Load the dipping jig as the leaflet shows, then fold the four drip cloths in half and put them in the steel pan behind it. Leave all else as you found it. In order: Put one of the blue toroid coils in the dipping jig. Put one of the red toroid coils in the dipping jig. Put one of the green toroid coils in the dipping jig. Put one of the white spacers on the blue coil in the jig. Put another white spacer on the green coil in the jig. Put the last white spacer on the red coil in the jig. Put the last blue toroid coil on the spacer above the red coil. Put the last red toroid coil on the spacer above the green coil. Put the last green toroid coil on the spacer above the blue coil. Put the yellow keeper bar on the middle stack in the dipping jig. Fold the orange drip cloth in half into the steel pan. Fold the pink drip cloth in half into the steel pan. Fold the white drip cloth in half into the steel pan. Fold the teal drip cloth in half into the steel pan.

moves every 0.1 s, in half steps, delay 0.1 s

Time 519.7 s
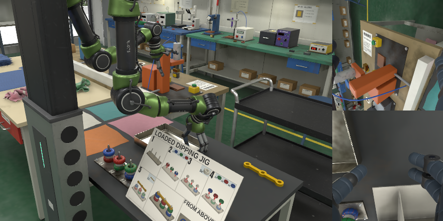C524 R534671536500600495566496425056t500463645i512536646m488536647e467594494 L506612671555567550451574455126t500575645i512426647m488426647e421589598

R575498493501548498500
R575498493501546498500
R574498495502546497500
R574498495502546497500
R572498494502546497500
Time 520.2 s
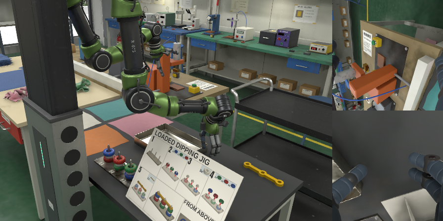C524 R550671535500600495538496408056t500463645i512536646m488536647e475594497 L506612671555567550451574455126t500575645i512426647m488426647e421589598

R573498492501546498500
R575498493501546498500
R574496495501546498500
R574496495501546498500
R574496495499546497500
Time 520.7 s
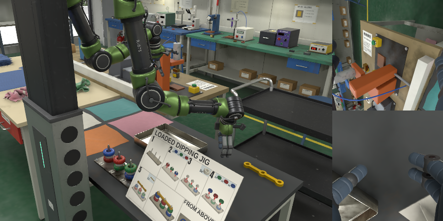C524 R566671534499600497506497400056t500463645i512536646m488536647e485593499 L506612670555567550451574455126t500575645i512426647m488426647e421589598

R572496494499546497500
R574496495499546497500
R574496495501546498500
R574496495501546498500
R573496492502546497500
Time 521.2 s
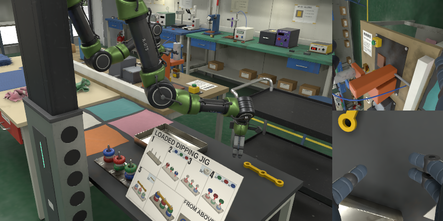C524 R582670533498600497473497404056t500463645i512536646m488536647e495591501 L506611670555567550451574455126t500575645i512426647m488426647e421589598

R572494494501546496500
R572496494501546496500
R572496494499546497500
R573496492501548498500
R573494492501546498500
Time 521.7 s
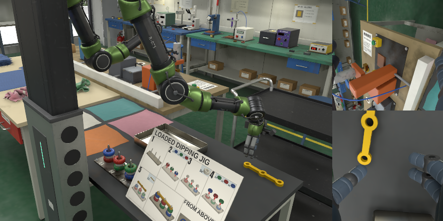C524 R597670532499600498443498418056t500463645i512536646m488536647e505588502 L506611670555567550451574455126t500575645i512426647m488426647e421589598

R571494493502544497500
R559496495502538497500
R545496495501530496500
R526496498
hold
